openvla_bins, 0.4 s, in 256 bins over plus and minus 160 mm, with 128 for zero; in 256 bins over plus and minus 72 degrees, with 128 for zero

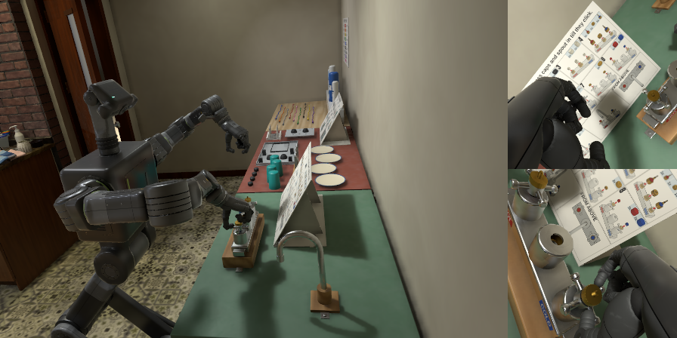R -50 198 1204, 10 93 35, 87 -26 41, 19, tips 17 23 106, 17 70 107, 6 43 73, -10 40 64, -21 40 57. L -61 -60 1420, 11 93 36, -87 -9 49, 19, tips 17 -23 107, 17 -71 108, 7 -43 74, -10 -40 66, -21 -39 60. Base. Camera 747, -11 -92 -36

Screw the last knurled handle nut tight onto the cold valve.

128 128 129 122 76 108 52 128 128 128 128 128 128 128 128 129 128 128 130 128 128 129 128 128 128 128 128 128 51 128 128 128 128 128 128 128 128 128 128 128 128 128 128 128 128 128 128
